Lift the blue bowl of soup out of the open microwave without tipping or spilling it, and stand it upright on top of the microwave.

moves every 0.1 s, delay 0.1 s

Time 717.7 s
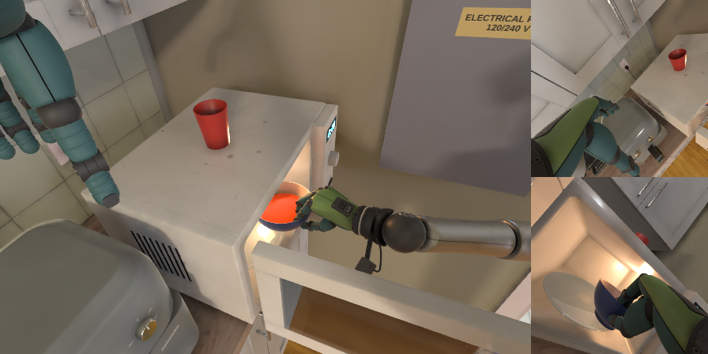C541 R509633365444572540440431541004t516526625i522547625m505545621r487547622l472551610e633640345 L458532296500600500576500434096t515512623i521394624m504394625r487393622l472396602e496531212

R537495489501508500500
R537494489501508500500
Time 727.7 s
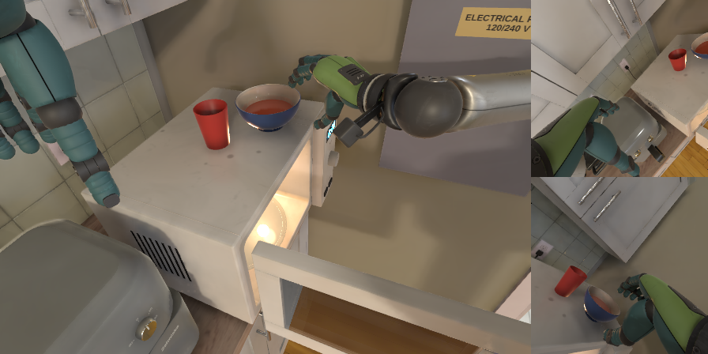C541 R512567376464573558458431559070t515504624i521589626m504589625r487590622l473590609e623561356 L458532295500600500576500434096t515512623i521394624m504394625r487393622l472396602e496531212

hold
hold
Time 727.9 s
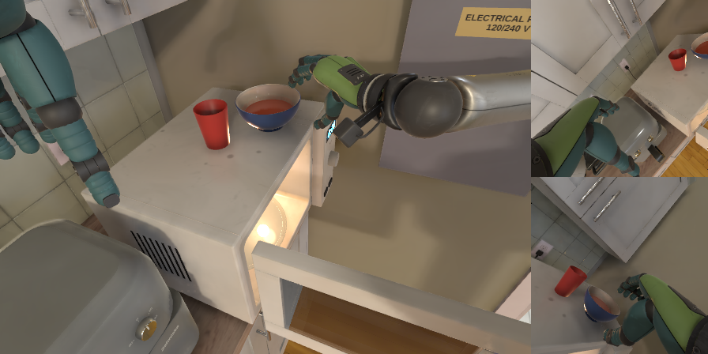C541 R512567376464573558458431559070t515504624i521589626m504589625r487590622l473590609e623561356 L458532295500600500576500434096t515512623i521394624m504394625r487393622l472396602e496531212

hold
hold
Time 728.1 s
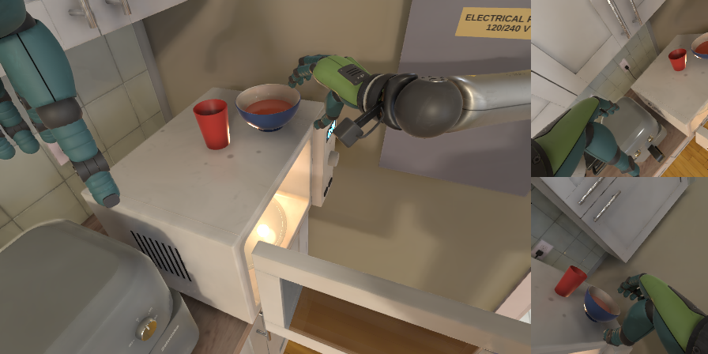C541 R512567376464573558458431559070t515504624i521589626m504589625r487590622l473590609e623561356 L458532295500600500576500434096t515512623i521394624m504394625r487393622l472396602e496531212

hold
hold
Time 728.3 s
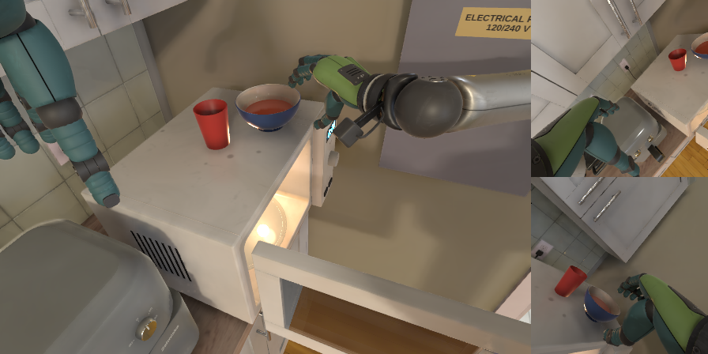C541 R512567376464573558458431559070t515504624i521589626m504589625r487590622l473590609e623561356 L458532295500600500576500434096t515512623i521394624m504394625r487393622l472396602e496531212

done
